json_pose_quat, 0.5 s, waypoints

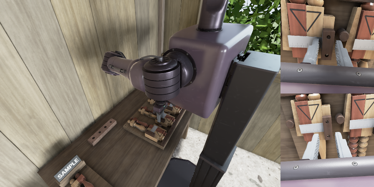R 290 -283 931, 0 1 -100, -17 99 1, 31. L 247 -24 875, -8 8 -99, -17 98 9, 31. Base. Camera -122 496 1546, 58 -56 -59, -72 -69 -6
{"right": {"position": [0.290, -0.283, 0.931], "rotation": [0.000, 0.084, -0.996, -0.003], "gripper": 0.031}, "left": {"position": [0.247, -0.024, 0.875], "rotation": [0.036, 0.087, -0.995, -0.043], "gripper": 0.031}, "base": [0.000, 0.000, 0.000]}

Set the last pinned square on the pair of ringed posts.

{"right": {"position": [0.290, -0.282, 0.931], "rotation": [0.000, 0.084, -0.996, 0.001]}, "left": {"position": [0.234, -0.010, 0.922], "rotation": [0.035, 0.087, -0.995, -0.043]}, "base": [0.000, 0.000, 0.001]}
